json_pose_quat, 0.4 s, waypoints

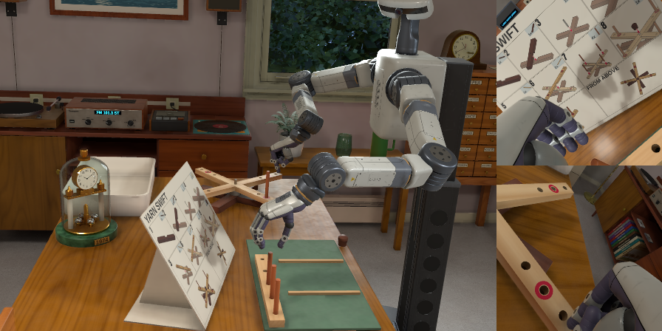R 441 -98 74, 0 0 -100, 90 -44 0, 0, tips 21 44 81, 17 47 124, 7 44 75, -10 40 66, -23 38 60. L 473 679 141, 6 3 -100, -100 0 -6, 30, tips 15 -24 125, 21 -69 126, 4 -69 125, -12 -70 122, -28 -71 109. Base. Camera 509 1983 747, 2 -95 -30, -100 -4 5
{"right": {"position": [0.441, -0.098, 0.074], "rotation": [0.000, -0.847, -0.531, 0.001], "gripper": 0.000, "thumb": [0.021, 0.044, 0.081], "index": [0.017, 0.047, 0.124], "middle": [0.007, 0.044, 0.075], "ring": [-0.010, 0.040, 0.066], "little": [-0.023, 0.038, 0.060]}, "left": {"position": [0.473, 0.679, 0.141], "rotation": [0.034, -0.706, 0.707, -0.010], "gripper": 0.030, "thumb": [0.015, -0.024, 0.125], "index": [0.021, -0.069, 0.126], "middle": [0.004, -0.069, 0.125], "ring": [-0.012, -0.070, 0.122], "little": [-0.028, -0.071, 0.109]}, "base": [0.000, 0.000, 0.000]}

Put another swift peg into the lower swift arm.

{"right": {"thumb": [0.021, 0.044, 0.080], "index": [0.017, 0.048, 0.125], "middle": [0.007, 0.044, 0.074], "little": [-0.022, 0.038, 0.060]}, "left": {"position": [0.474, 0.678, 0.110], "rotation": [0.035, -0.706, 0.708, -0.009], "gripper": 0.021, "thumb": [0.015, -0.030, 0.124], "index": [0.021, -0.065, 0.126], "middle": [0.004, -0.065, 0.125], "ring": [-0.012, -0.065, 0.122], "little": [-0.028, -0.066, 0.109]}}
